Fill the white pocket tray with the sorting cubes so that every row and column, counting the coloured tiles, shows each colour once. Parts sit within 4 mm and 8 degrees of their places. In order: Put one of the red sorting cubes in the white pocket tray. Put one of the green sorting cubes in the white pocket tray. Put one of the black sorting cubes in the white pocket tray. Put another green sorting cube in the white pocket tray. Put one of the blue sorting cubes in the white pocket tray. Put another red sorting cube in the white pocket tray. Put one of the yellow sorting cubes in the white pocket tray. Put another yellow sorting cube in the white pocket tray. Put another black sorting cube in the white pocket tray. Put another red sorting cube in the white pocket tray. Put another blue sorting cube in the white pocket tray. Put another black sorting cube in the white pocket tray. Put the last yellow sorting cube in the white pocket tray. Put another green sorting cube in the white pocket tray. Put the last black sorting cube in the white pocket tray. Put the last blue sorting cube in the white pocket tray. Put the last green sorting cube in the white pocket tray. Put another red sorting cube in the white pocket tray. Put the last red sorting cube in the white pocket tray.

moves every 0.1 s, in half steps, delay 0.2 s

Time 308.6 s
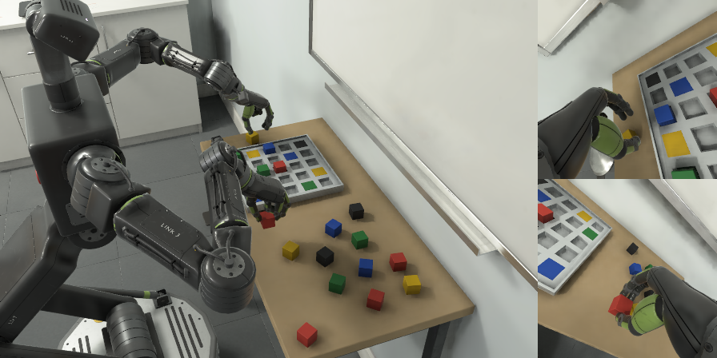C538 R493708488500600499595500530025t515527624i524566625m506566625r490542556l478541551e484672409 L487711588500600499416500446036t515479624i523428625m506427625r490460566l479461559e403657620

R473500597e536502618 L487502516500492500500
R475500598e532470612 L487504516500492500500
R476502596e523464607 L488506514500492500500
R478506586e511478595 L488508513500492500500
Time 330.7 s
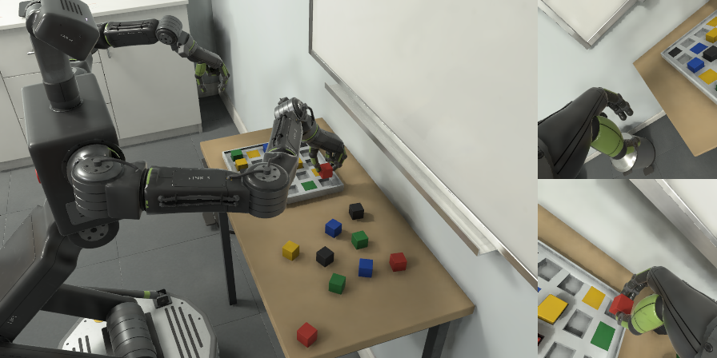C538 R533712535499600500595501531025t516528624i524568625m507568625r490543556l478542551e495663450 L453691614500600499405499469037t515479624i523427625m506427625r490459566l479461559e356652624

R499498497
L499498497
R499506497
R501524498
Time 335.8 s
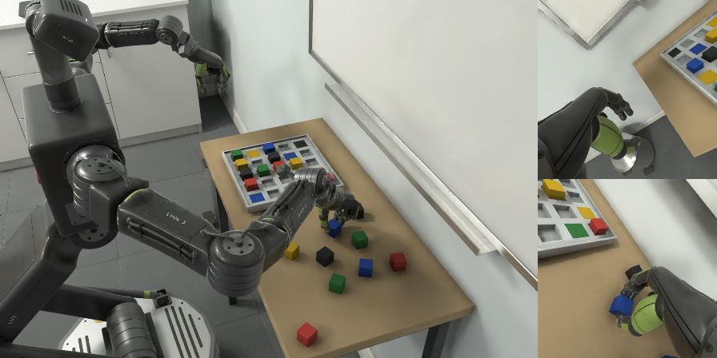C538 R535721488500600499570501572026t515526624i524567625m506567625r490540565l478539559e483664403 L453691614500600499405499469037t515479624i523427625m506427625r490459566l479461559e356653624

R495480502t502521494r500500497l500500498
R490462509501502498500l500500498
R477450525500508500500r500500497l500500498
R464448541500512500500
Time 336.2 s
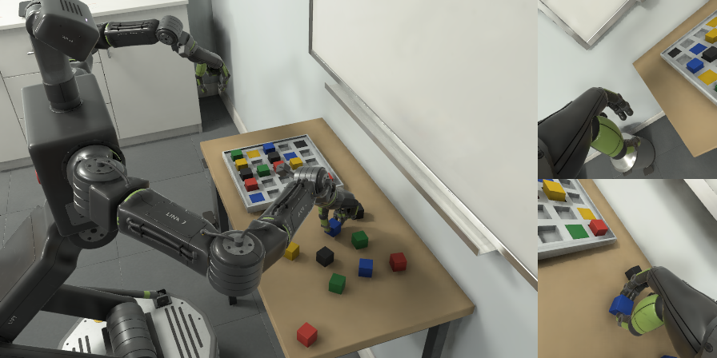C538 R534719489500600499570501571025t515527624i524566625m506567625r490540561l479540555e483663403 L453691614500600499405499469037t515479624i523427625m506427625r490459566l479461559e356653624

R451456558500516500500r500501497l500501498
R442468567500520500500
R438482572500520500500e530496560
R436492573500520500500r499501498l500501498e530494569
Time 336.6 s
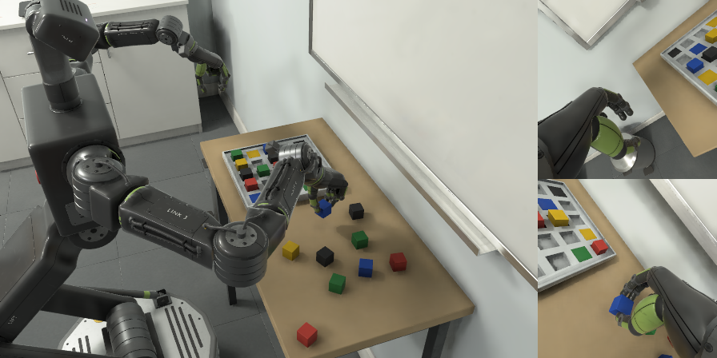C538 R526709499500600499577500564025t515527624i524566625m506567625r491541558l479540553e487662410 L453691614500600499405499469037t515479624i523427625m506427625r490459566l479461559e356653624

R436496573500520500500
R436498573502520501500
R436500573502520501500m500490496r500502499
R438502572500520500500
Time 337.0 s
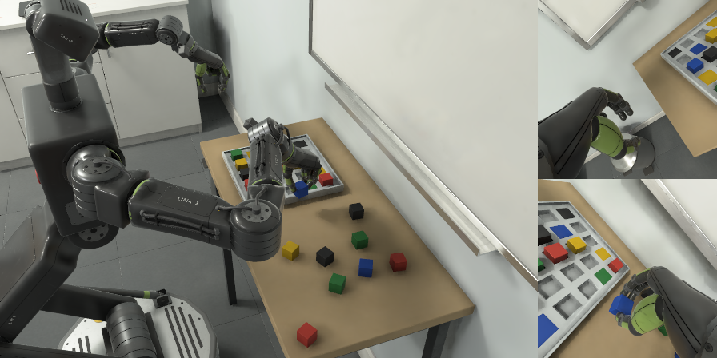C538 R512707515500600499586500551025t515527624i524566625m506567625r490542556l478542551e493662427 L453691614500600499405499469037t515479624i523427625m506427625r490459566l479461559e356653624

R443508565500520500500
R449512555500520500500e502504590
R462514541500516500500e499506566
R476514527500510500500
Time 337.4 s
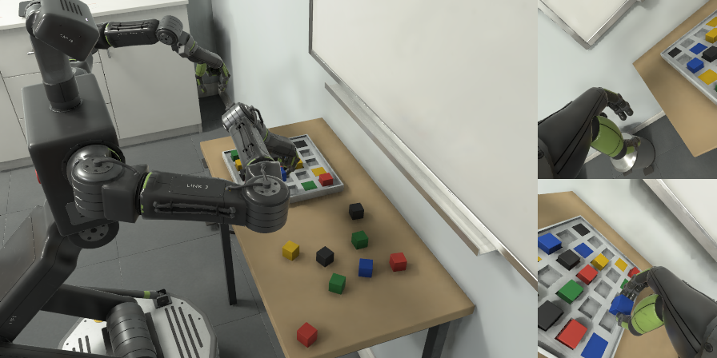C538 R499709530500600500593500538025t515527624i524566625m506567625r490543555l478542551e495664447 L453691614500600499405499469037t515479624i523427625m506427625r490459566l479461559e356653624

R487512512
R496502500500502500500
R499498497
hold
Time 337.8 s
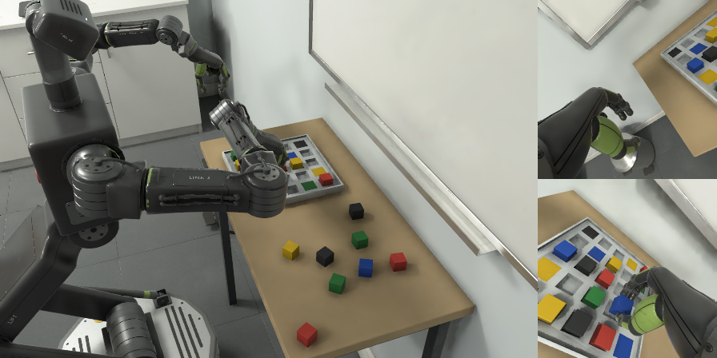C538 R494712535500600499595500531025t515527624i524566625m506567625r490543555l478542551e494665453 L453691614500600499405499469037t515479624i523427625m506427625r490459566l479461559e356652624

R499502497
R502516496502500501500
R502530494
R500532496
